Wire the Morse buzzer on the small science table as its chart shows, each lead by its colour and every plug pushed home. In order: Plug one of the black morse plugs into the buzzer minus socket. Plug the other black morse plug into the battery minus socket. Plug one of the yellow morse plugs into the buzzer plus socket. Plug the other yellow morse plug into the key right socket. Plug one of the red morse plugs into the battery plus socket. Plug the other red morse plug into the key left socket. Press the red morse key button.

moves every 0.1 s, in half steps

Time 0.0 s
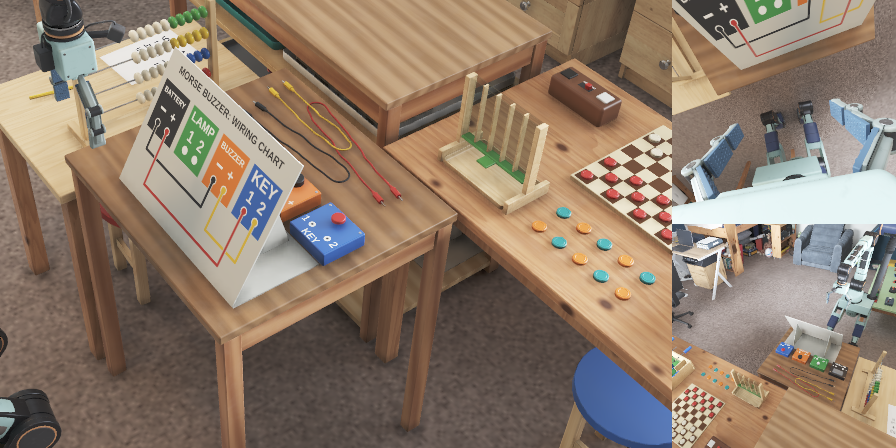C544 R406773593500600500556501417138e330681554

hold
B501499497
B505495490
B509490480
B514484470
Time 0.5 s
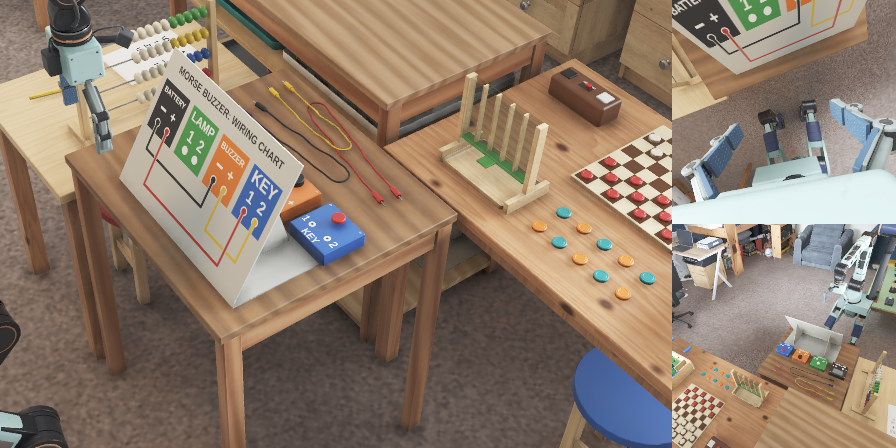C544 R411773589500600500553500415138e333681553

B518479460
B522474451
B525471444
B527468438
B529465433
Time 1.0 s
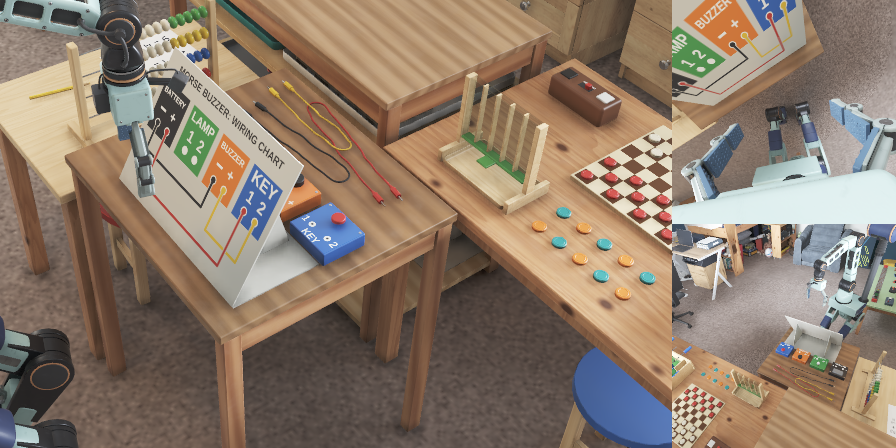C544 R437773562500600501534501406138e352681544

B531462430
B532461428
B531461427
B531462427
B531462427
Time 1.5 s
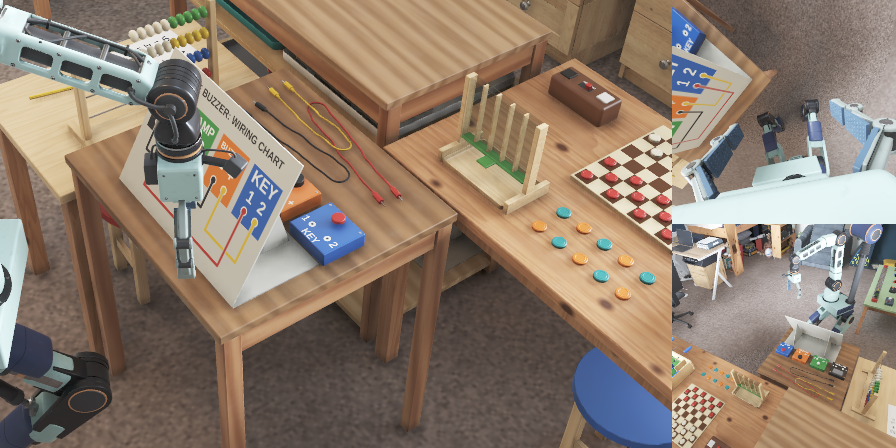C544 R462773519500600501507501400138e375681525

B529465433
B527468438
B525470443
B522474451
B519479459
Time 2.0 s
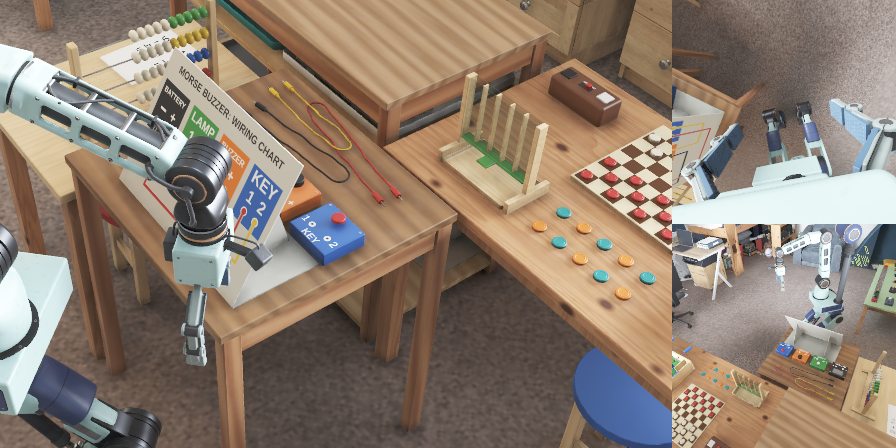C544 R472773484500600501487501401138e390681505

B515484468
B510489477
B505493487
B503497498
B506496508
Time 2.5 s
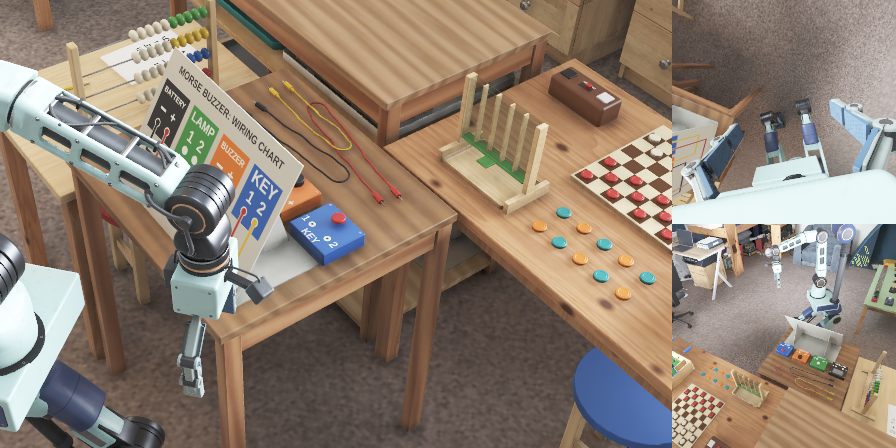C544 R475773471500600501480501402138e393681497

B513492517
B521487526
B529482535
B536478543
B543475551
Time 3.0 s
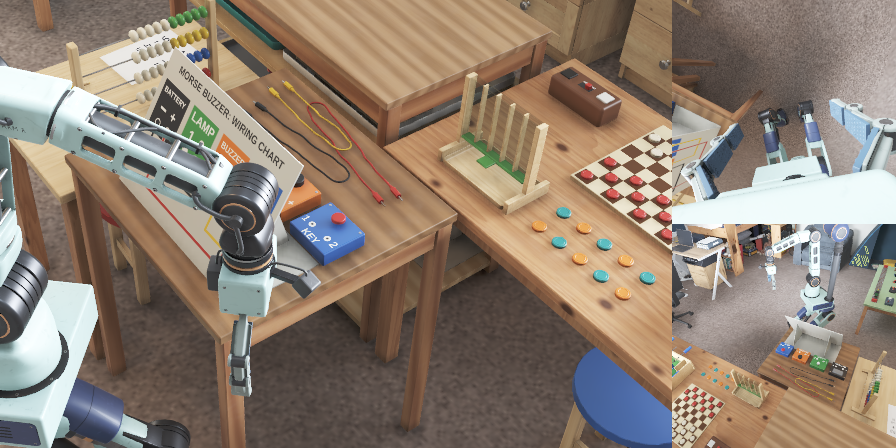C544 R490773472500600501493501400138e404681489

B547473558
B551470563
B554468566
B557467569
B559467571
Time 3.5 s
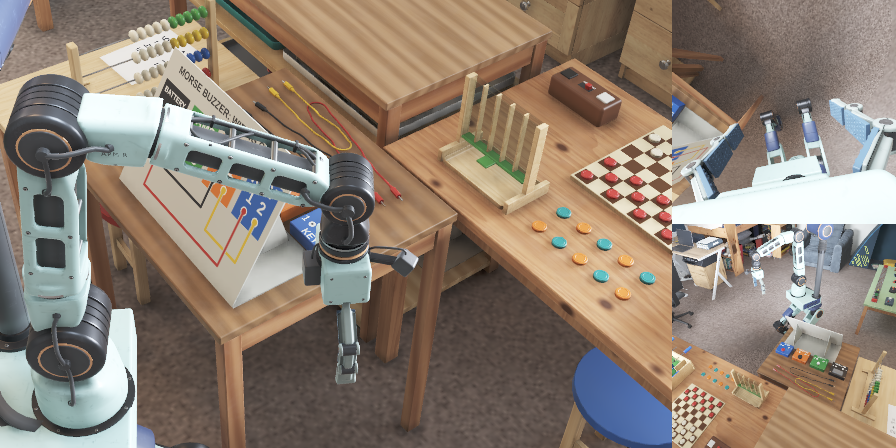C544 R521773479500600501517501402138e432681475

B559467572
B558467571
B557468569
B553470565
B549472560
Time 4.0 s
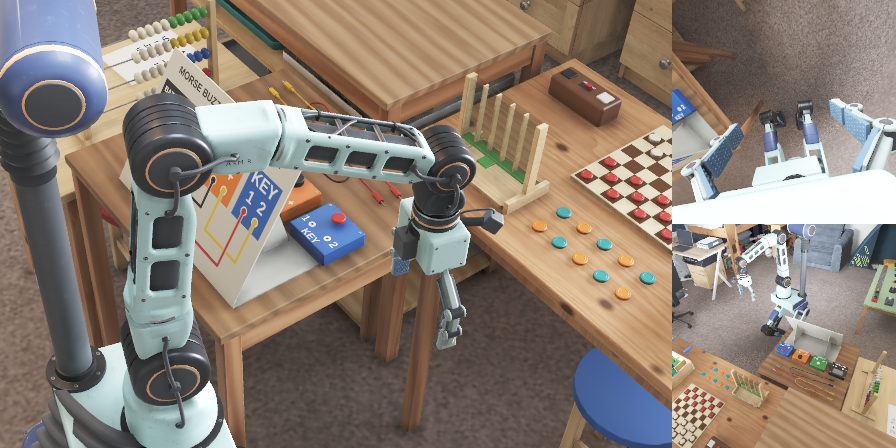C544 R548773493499600500540501408138e466681469

B545474555
B539477549
B532480541
B526483533
B519488523
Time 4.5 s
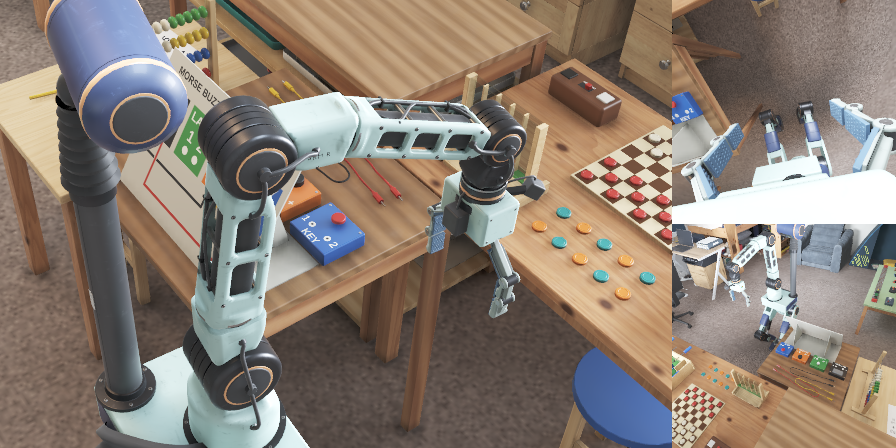C544 R565773508499600500556501417138e488681469

B512493514
B505497507
B506497512
B514494526
B525491544
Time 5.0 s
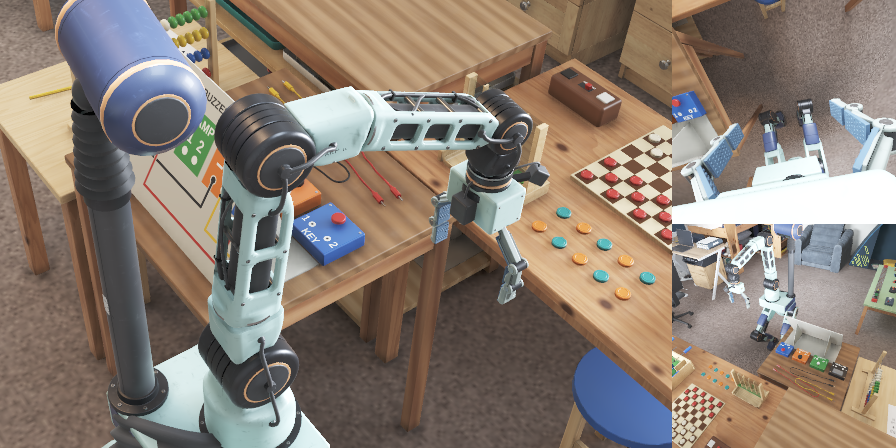C544 R568773515500600501562501421138e494681470

B533488557
B537486564
B538486565
B535487561
B529490550
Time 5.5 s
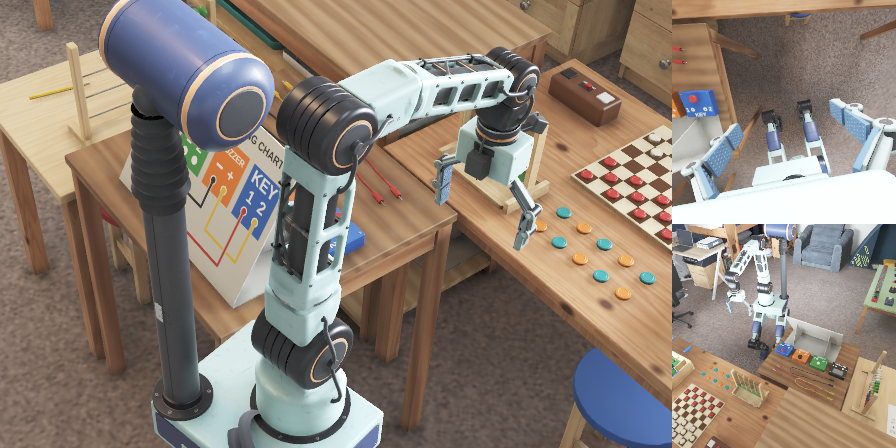C544 R573773541499600500578501438138e510681480

B521492536
B511496520
hold
B500500500
B501500502
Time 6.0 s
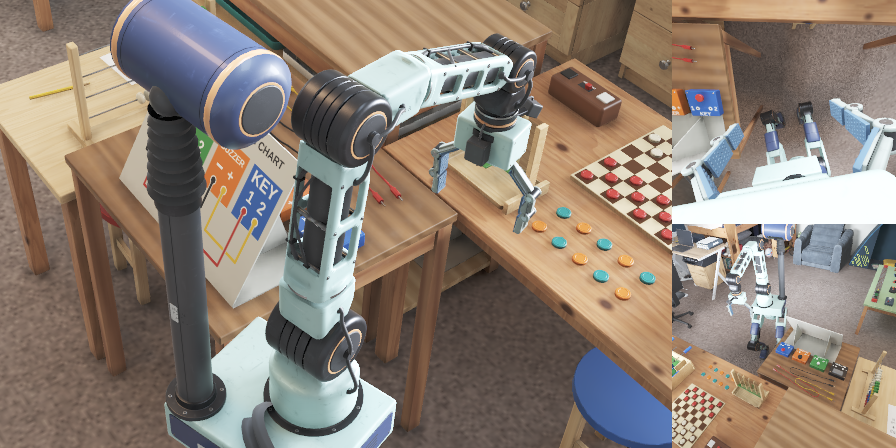C544 R573773547499600500581501442138e515681484

B502499505
B503498506
B505498507
B506498509
B506497511
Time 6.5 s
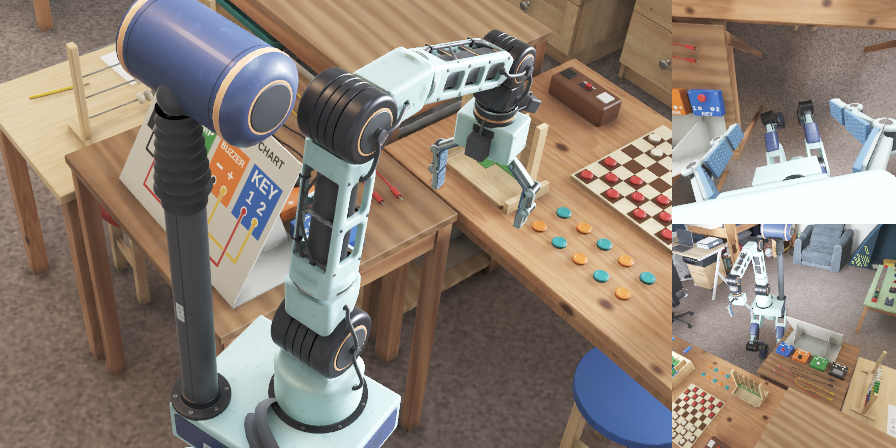C544 R573773549499600500583501444138e516681485

B506497512
B507497513
B508497514
B509497515
B509496515
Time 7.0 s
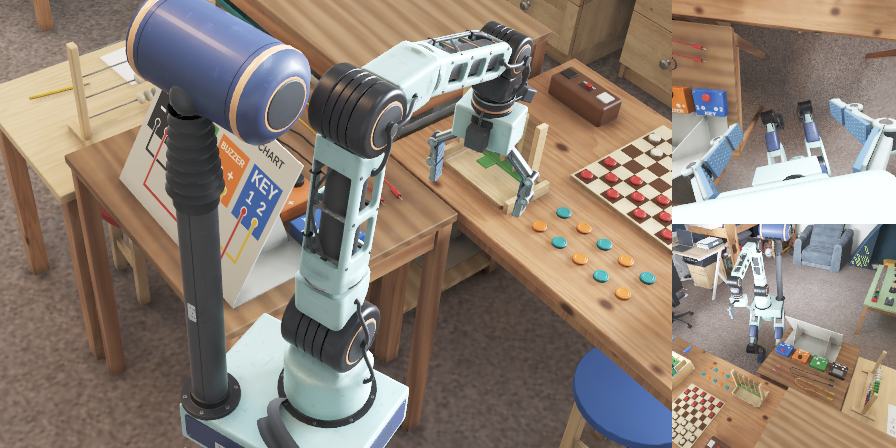C544 R572773555499600500585501448138e519681488

B509496516
B509496517
B510496517
B510496517
B510496517
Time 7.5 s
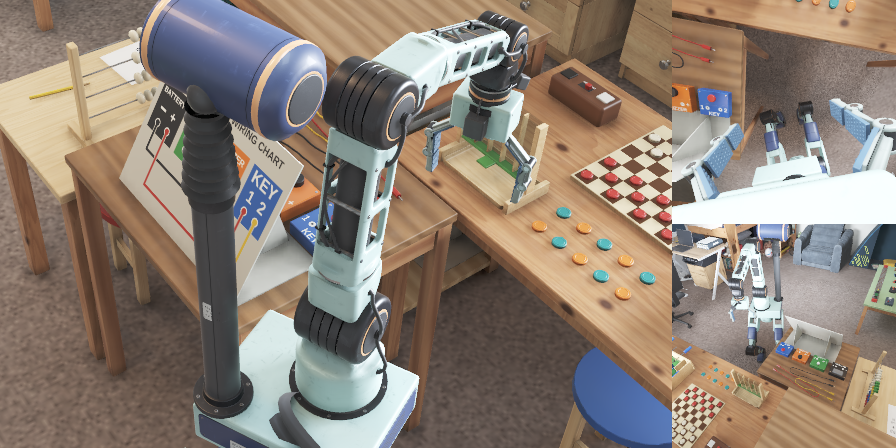C544 R572773562499600500588501453138e523681492

B510496518
B510496518
B509496517
B509496517
B509496517
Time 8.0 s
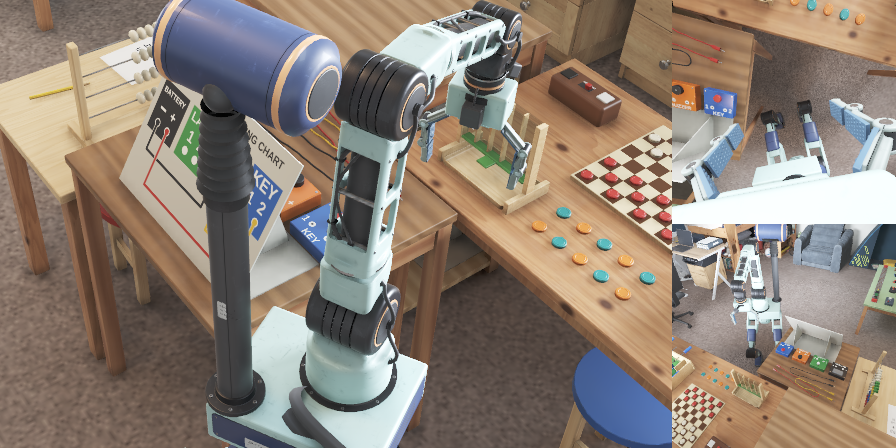C544 R570773570499600500592501460138e527681496

B509497516
B509497515
B508497514
B508497513
B507497512
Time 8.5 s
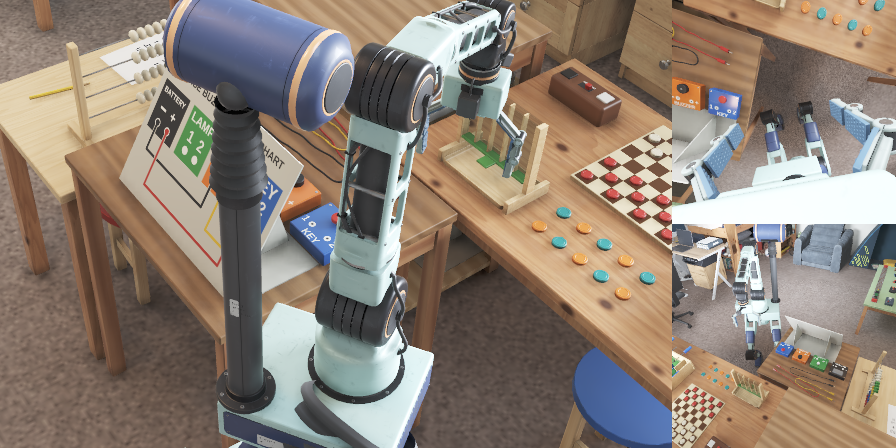C544 R569773576499600500594501465138e529681500

B506497511
B505498510
B505498509
B504498507
B503499505
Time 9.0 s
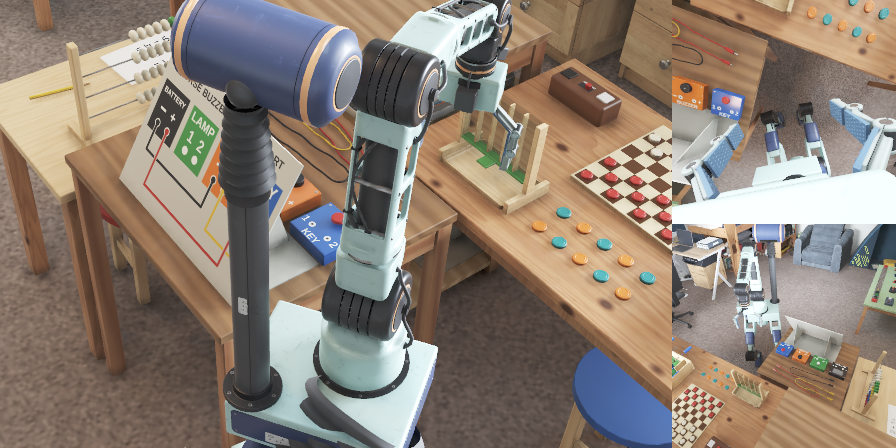C544 R568773579499600500595501468138e531681502

B502499504
hold
hold
hold
hold
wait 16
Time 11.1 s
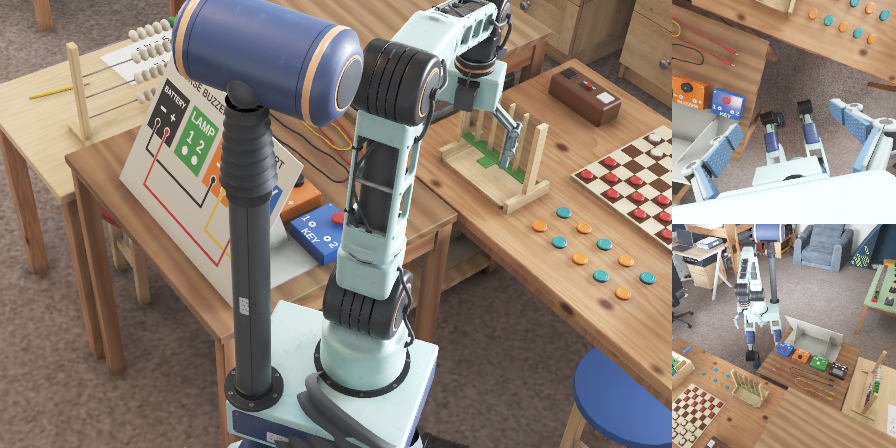C544 R568773580499600500595501469138e531681503

B501499503
B504497510
B508494521
B513491533
B517488543
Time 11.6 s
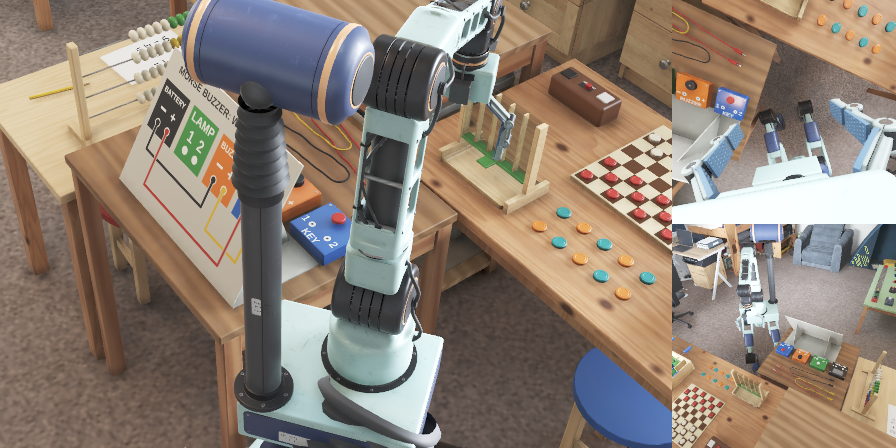C544 R565773586499600500597501476138e534681505

B521486553
B524484561
B527482568
B529481572
B531480576
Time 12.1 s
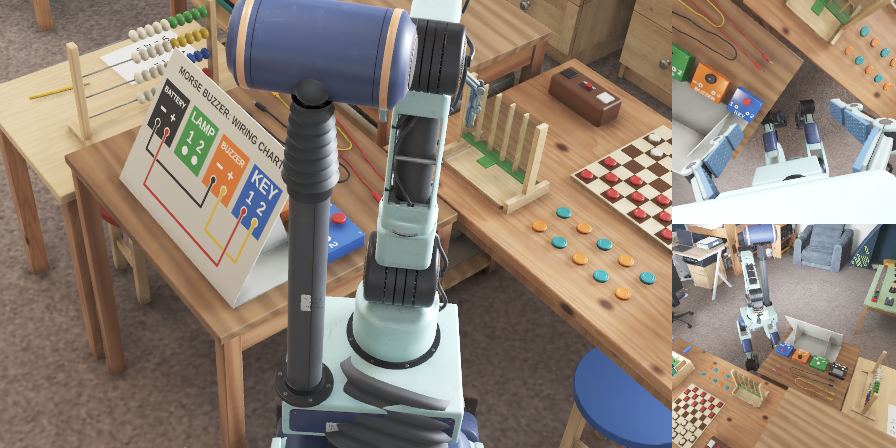C544 R554773601499600500600501497138e542681517

B532480579
B532480578
B531481577
B529481574
B528482571
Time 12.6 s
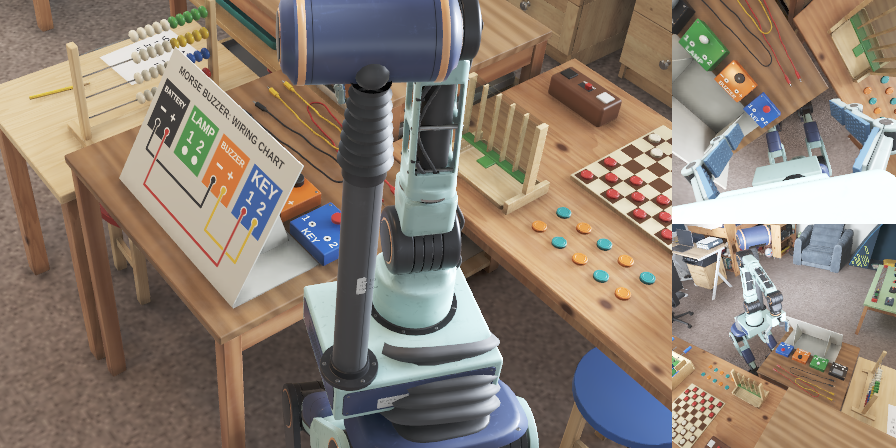C544 R533773620500600500596500529138e548681534

B525483564
B522485556
B518488547
B515490537
B510493526
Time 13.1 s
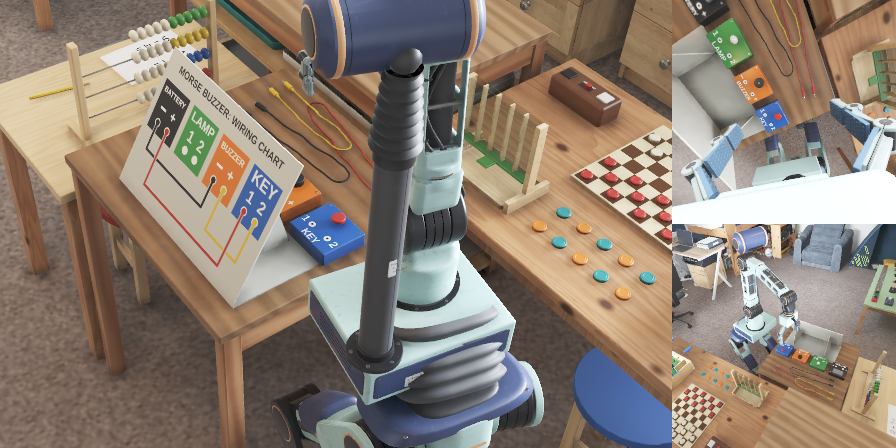C544 R519773627500600499589500546138e549681547

B506496515
hold
hold
hold
hold
hold
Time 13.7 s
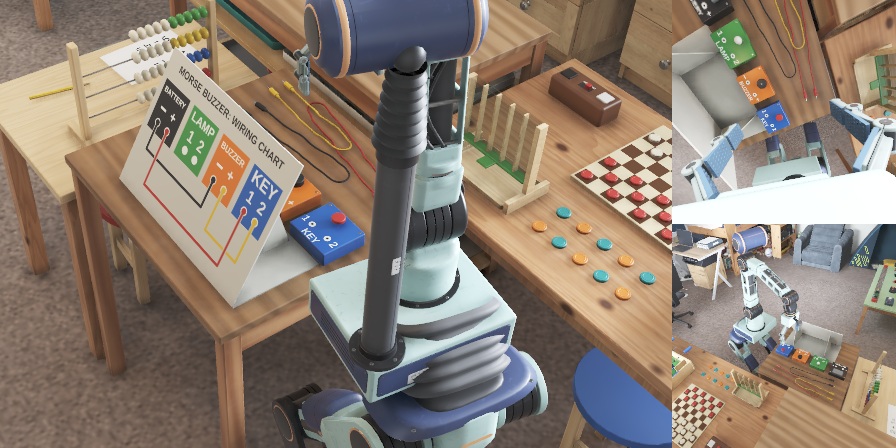C544 R517773628500600500588501547138e548681548

R488514515501506502460
R477528531503516505460
R467538542508540509460
R465542546512562516460
R462542545512574523460
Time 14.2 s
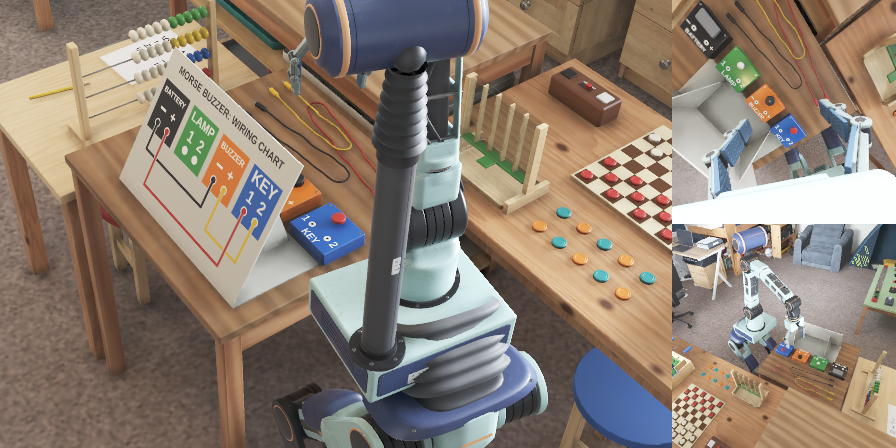C544 R511780636494600505598505521106e546682554

R465540546510580527460
R465540546509582530460
R465540546507580533460
R467540545503580536460
R467540545500580538473
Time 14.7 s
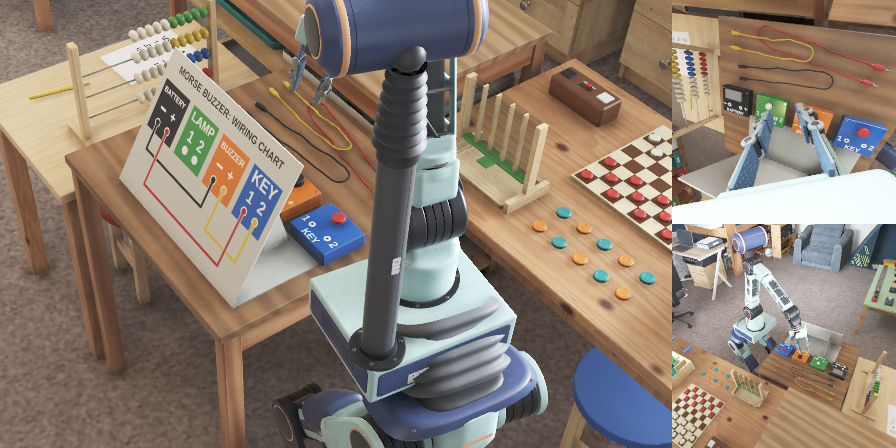C544 R501792648477595522582531452034e543683560

R465540546498578542500
R468540546495576545500
R469540548492574547500
R468540546492570547500
R475534539490558541500
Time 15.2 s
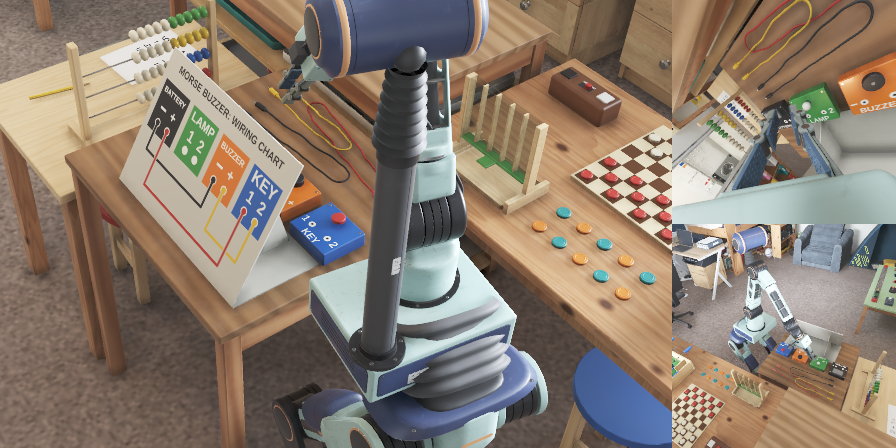C544 R493801659462585536523546414021e541686571

R482526532491546534500
R482520528491540531500
R483522525491538531500e536518546
R484522524491534531500e522520543
R487522525490532532500e488518533
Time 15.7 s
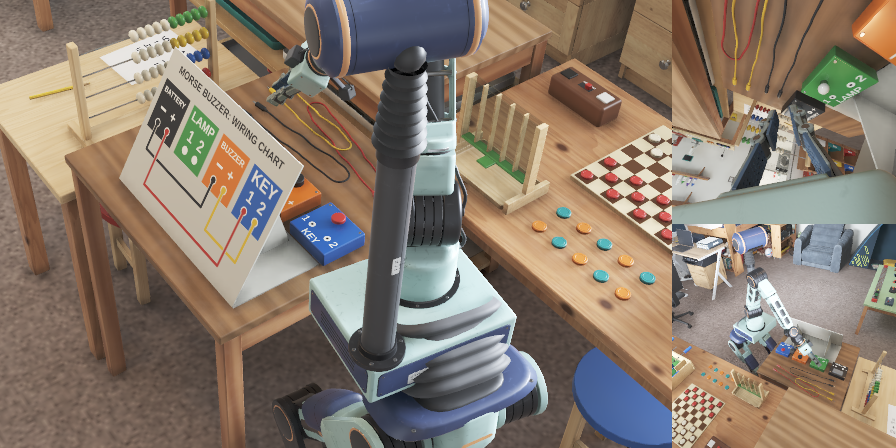C544 R487809667454576546472537411021e546691583

R481522526490532532500e467518530
R476532534485540540500
R473546543481546549500
R471554544484538543500
R472554539493524526500
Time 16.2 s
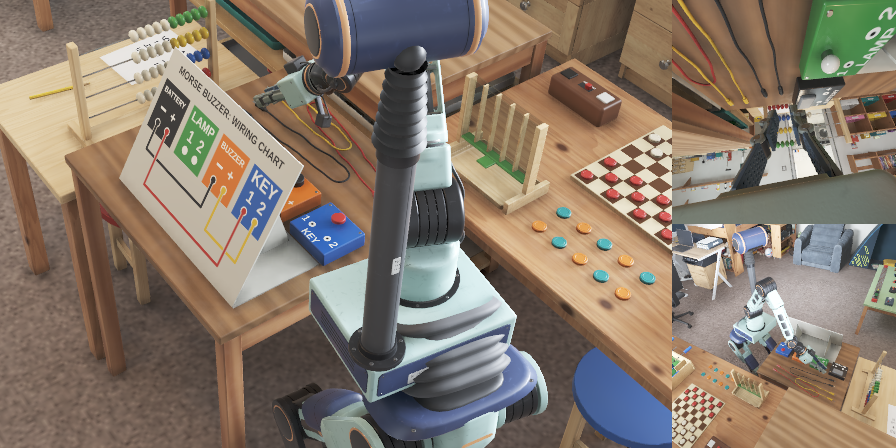C544 R480820677445564554432504426021e538701597

R481542526497510511500
R486530516
R494516509
hold
hold
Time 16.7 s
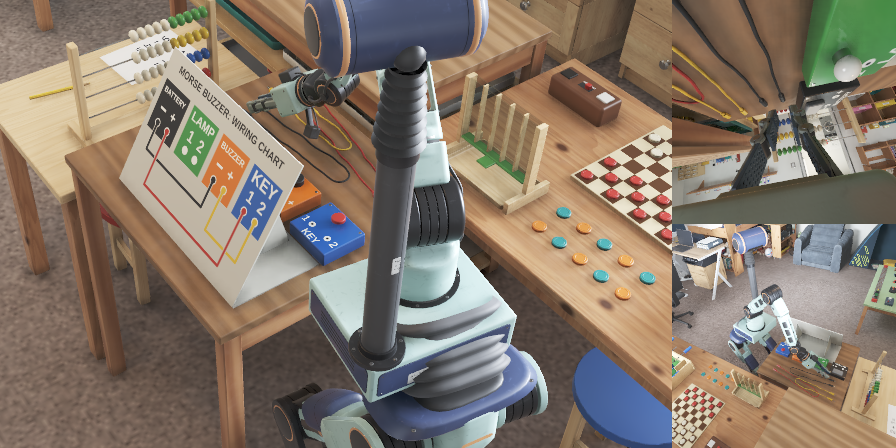C544 R477828681444562556429500430021e534707603

hold
hold
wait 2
R491510508500502500500
R482522516
R477530519498504501500
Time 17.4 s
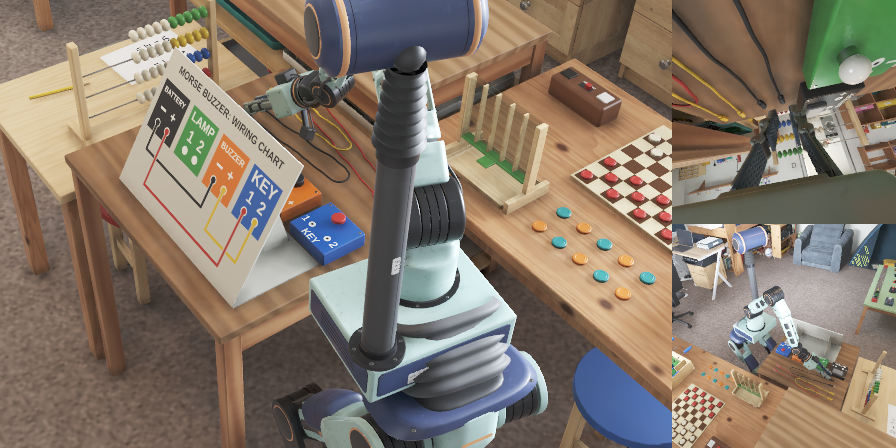C544 R475830683445562556429500430021e532709605

R479532520
R483532515500502500500
R489530509
R496522505
R499514503
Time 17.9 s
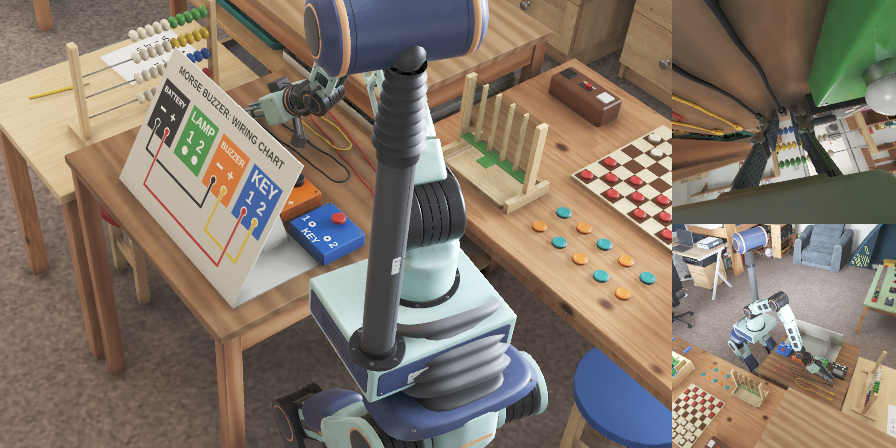C544 R471838686446562557427499431021e528716609

hold
hold
hold
R500506500499500498479
hold
hold
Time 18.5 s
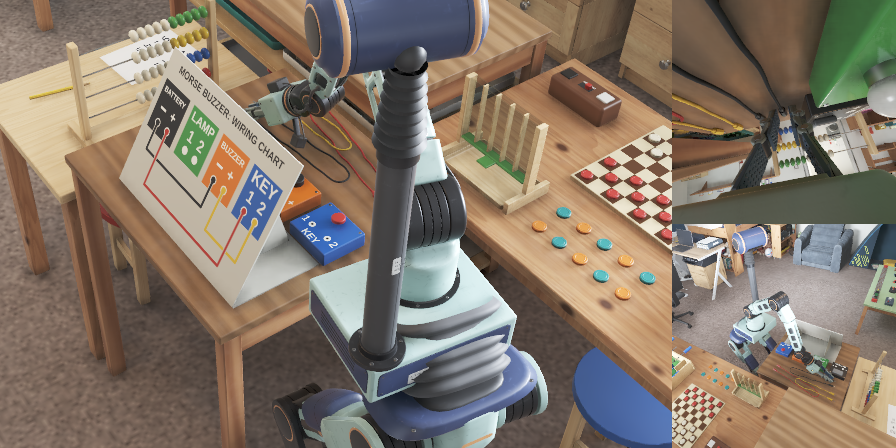C544 R471838687446562557427500431015e527717609

hold
R501506497
hold
hold
hold
R501480497
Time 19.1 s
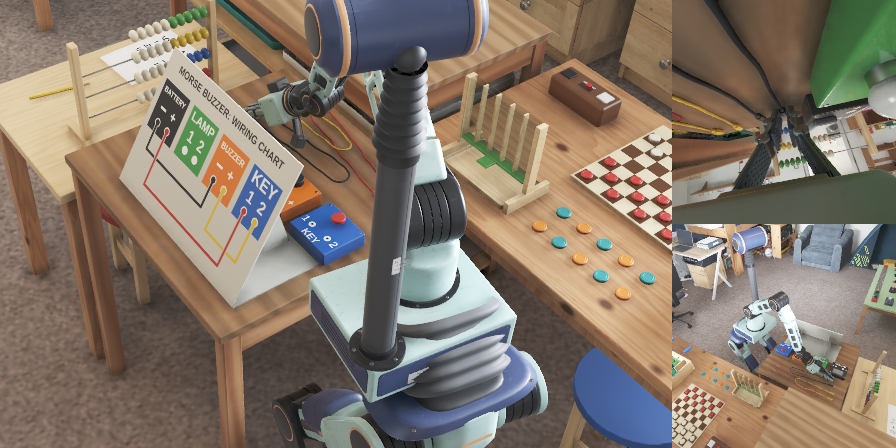C544 R471838687446561557427500431011e527717610

R499452498497500499500
R498418497490500495500
R498410489480500487500
R501428487478500483500
R505462485479500482500
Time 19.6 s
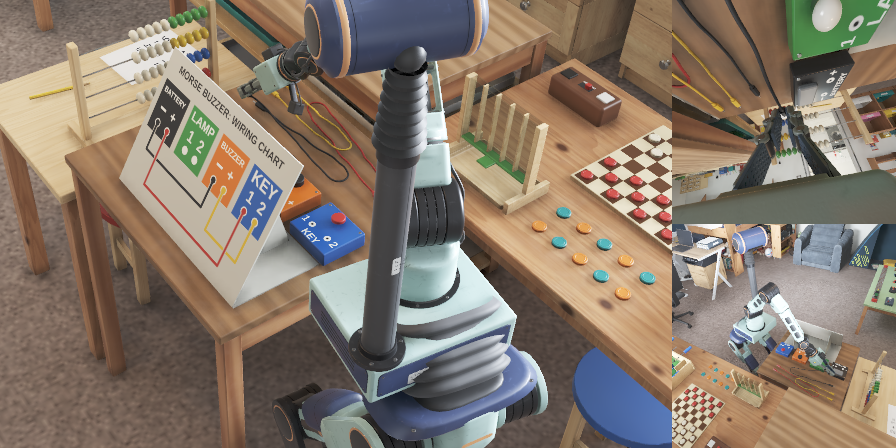C544 R471821685450570551427498432011e540705602

R505476490482502486500
R505472490483502487500e588528528
R502472485483500487500e565528525
R507478465473500479500e535524518
R509484435459500469500
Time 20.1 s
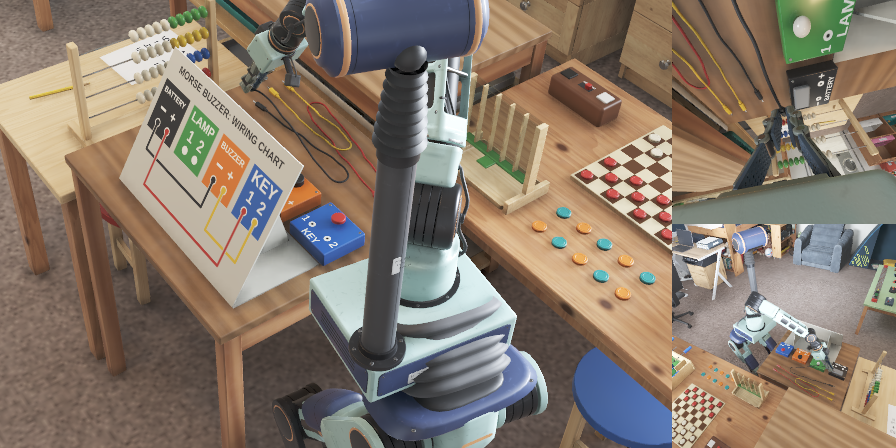C544 R473813679465587535426496433011e559710608

R512490417451500462500
R512496414448502459500
R511502415449502456500
R511504415451502455500
R514506416451502455500
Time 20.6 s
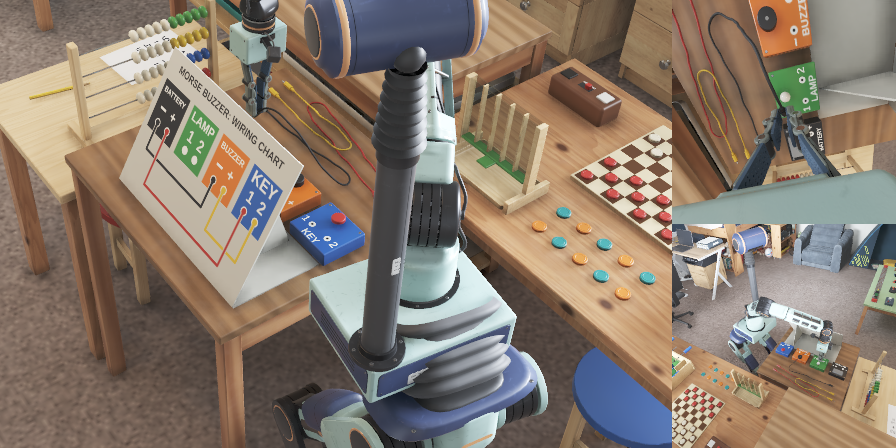C544 R476812657500600492423494436011e546718614

R514506416451502455500
R514510416452502454500
R514512416455502455500
R515520422466500465500
R515528429480500479500
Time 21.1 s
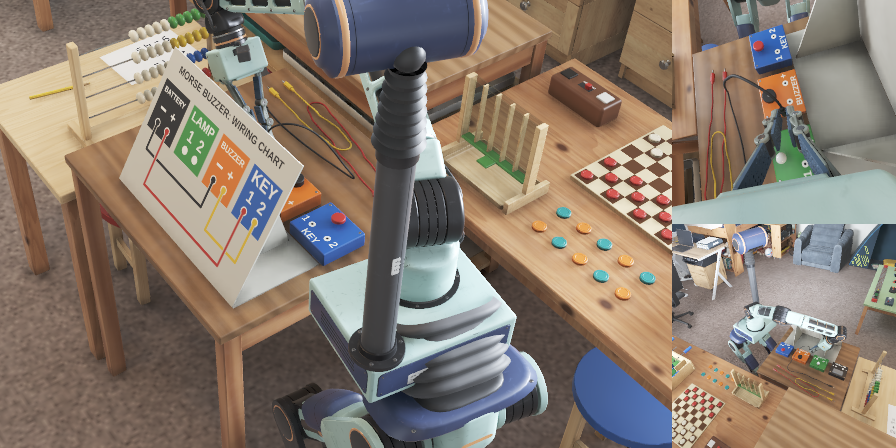C544 R480814638532584456421498439011e527733620

R510530449490500492500
R506526475
R502520492
hold
R500502500
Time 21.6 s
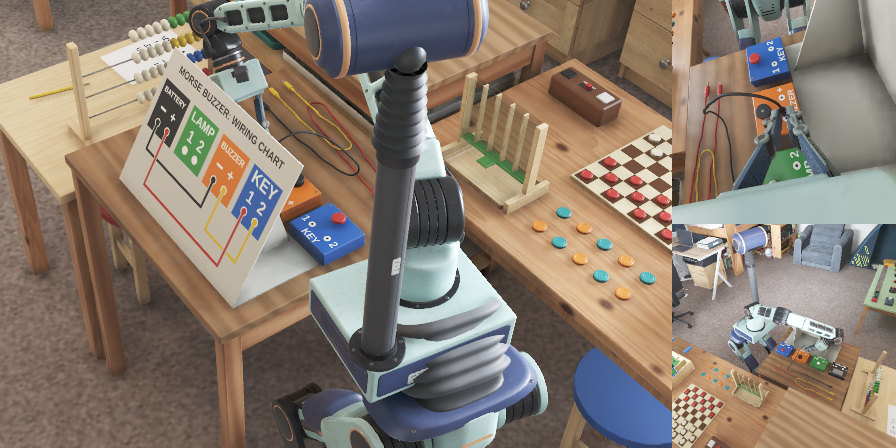C544 R482820628538578450421499439011e527735620

hold
hold
hold
hold
hold
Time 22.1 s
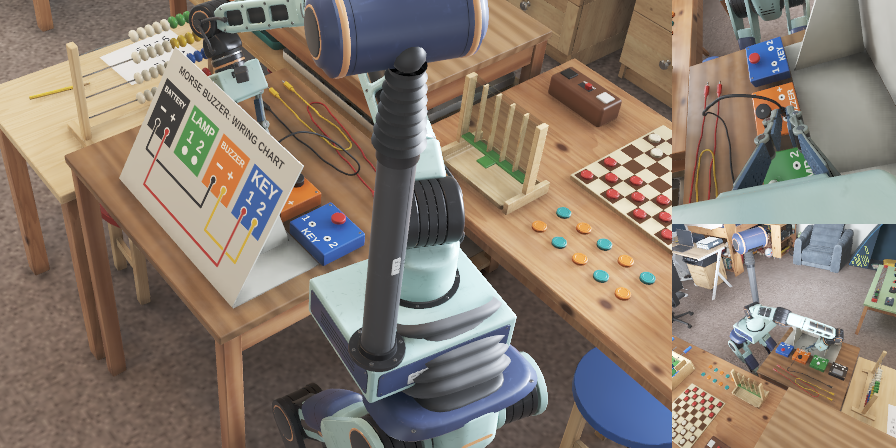C544 R482820628538578451421499439011e527735620

R501512502499500498500
R502524503
R502522503
R501516502500500500500
R500514500
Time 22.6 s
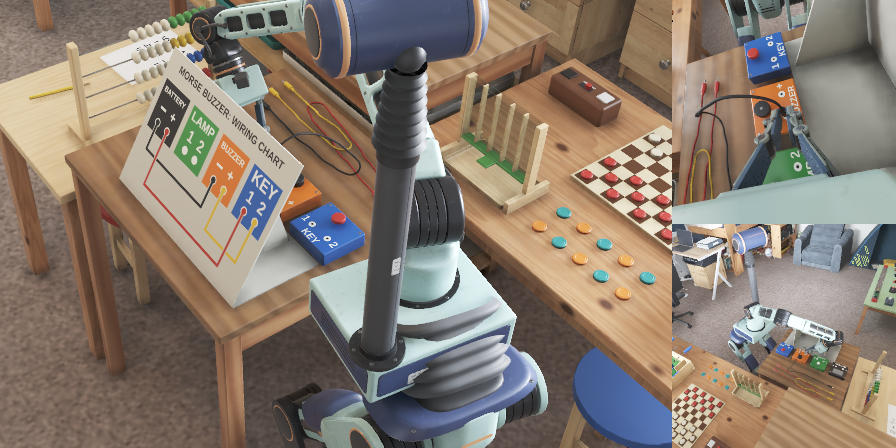C544 R483824629538578450421500439011e526737621

R500516500
R500518500
R500524500
R500524500
R500522500
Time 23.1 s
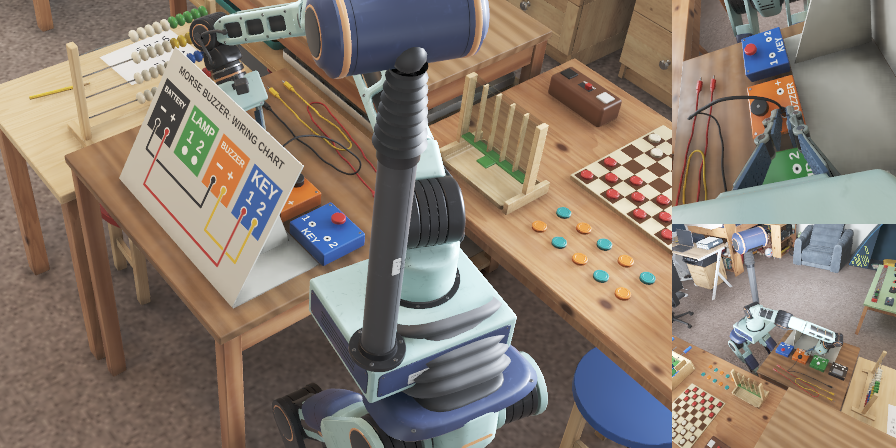C544 R483828629539577450421500439011e525740622

R501518502
hold
R501510502
R500508500
hold
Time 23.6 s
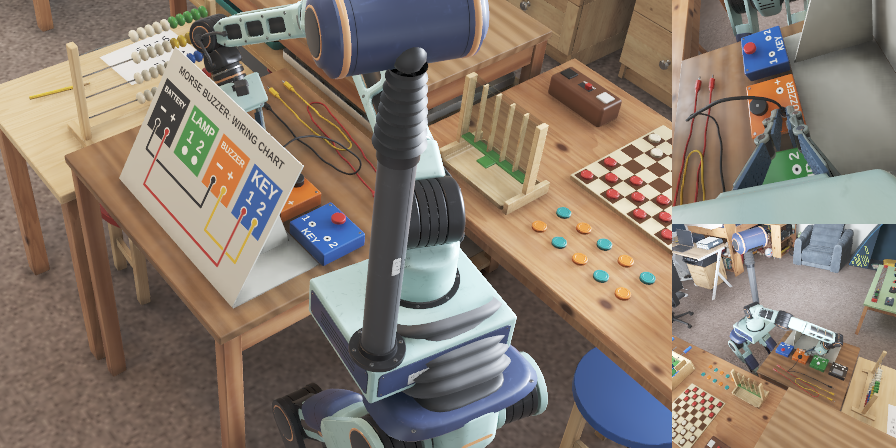C544 R483828629539577449421499439011e525740622

hold
R501508502501500502511
hold
hold
hold
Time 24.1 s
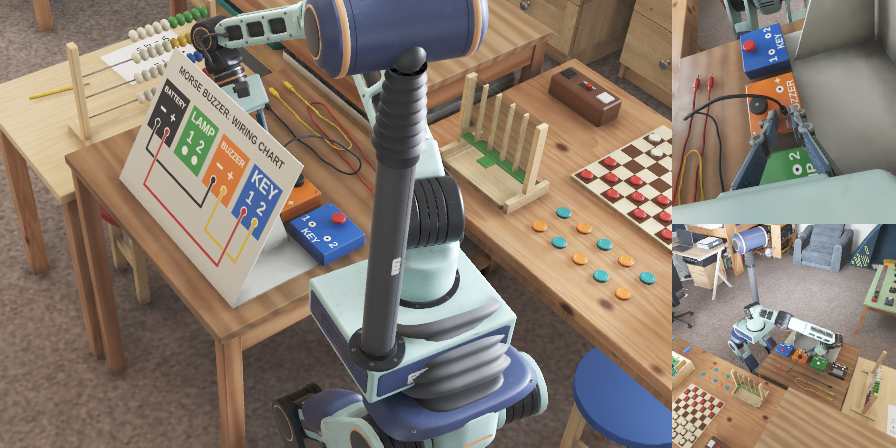C544 R483829629538577450421499439022e526740622

R494488506
R490468518499500498500
R488456538507500503500
R492456562517500513500
R500462575531500523500
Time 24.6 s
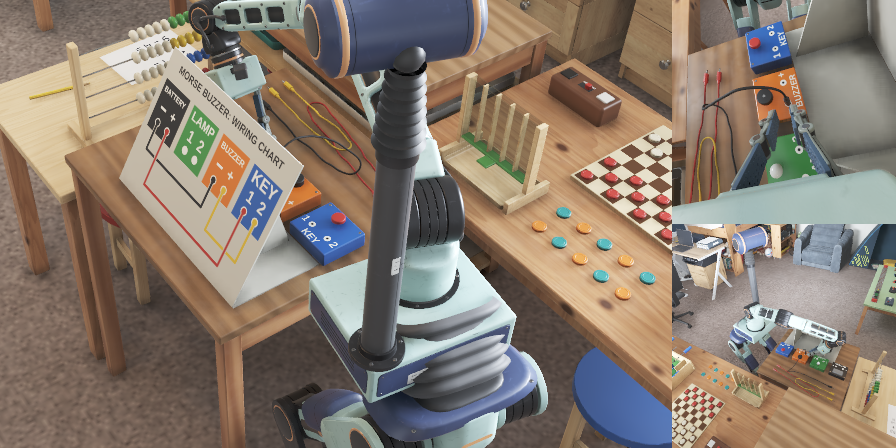C544 R481823635536580453421500439022e525737621

R505478572541500531500
R509488563547500537500
R511492564550500539500
R511494564550500539500
R510498562549500540500
